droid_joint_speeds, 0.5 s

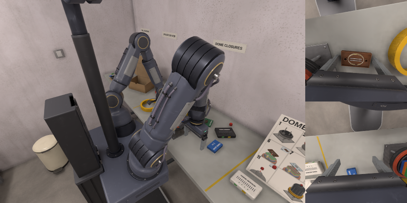R joints -9 18 2 130 -32 40 38, 326 -171 971, 0 0 -100, -1 100 0, 100. L joints -20 40 -23 124 -16 19 4, 365 185 874, 0 0 -100, 23 97 0, 104. Torso joints 574. Base. Camera -82 -534 1548, 39 74 -54, 86 -50 -7

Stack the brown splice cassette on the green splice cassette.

[0.00, 0.00, 0.00, 0.00, 0.00, 0.00, 0.00, 0.09, 0.00, 0.00, 0.00, -0.01, 0.00, 0.01, 0.00, 0.39, 0.000, 0.000, 0.000, 0.000]
